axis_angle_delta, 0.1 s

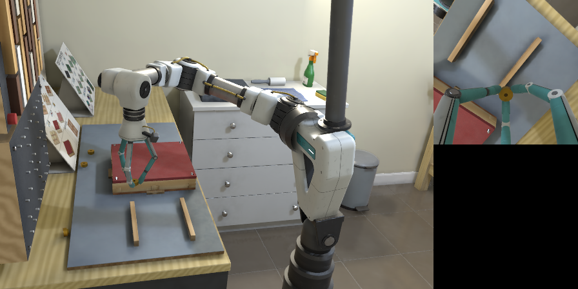R 558 -147 139, 1 0 -100, 99 13 1, 19, tips 0 -15 199, 14 9 199, -15 9 199. Base. Camera 625 943 784, -25 -87 -43, -97 24 7

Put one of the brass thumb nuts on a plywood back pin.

position: -6.1 -4.3 0.0; rotation: -0.32 0.72 0.62 0.7; gripper: 0.4; thumb: 0.0 1.3 -0.4; index: -1.7 -1.1 -0.7; middle: 1.6 -1.2 -0.6
base: 0.0 0.0 0.0
